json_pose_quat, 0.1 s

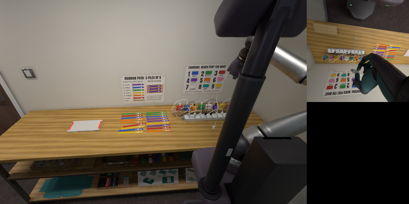R 453 -117 540, 86 -34 -38, -25 36 -90, 2, tips 18 34 106, 19 58 108, 7 46 62, -10 43 55, -22 42 51. Base. Camera -367 376 823, 85 0 -52, 0 -100 0
{"arm": {"position": [0.453, -0.117, 0.540], "rotation": [0.367, -0.378, 0.740, -0.419], "gripper": 0.002, "thumb": [0.018, 0.034, 0.106], "index": [0.019, 0.058, 0.108], "middle": [0.007, 0.046, 0.062], "ring": [-0.010, 0.043, 0.055], "little": [-0.022, 0.042, 0.051]}, "base": [0.000, 0.000, 0.000]}

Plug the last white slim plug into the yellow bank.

{"arm": {"position": [0.453, -0.118, 0.539], "gripper": 0.000, "thumb": [0.019, 0.043, 0.101], "index": [0.020, 0.050, 0.104], "ring": [-0.011, 0.044, 0.055]}, "base": [0.005, -0.056, 0.000]}
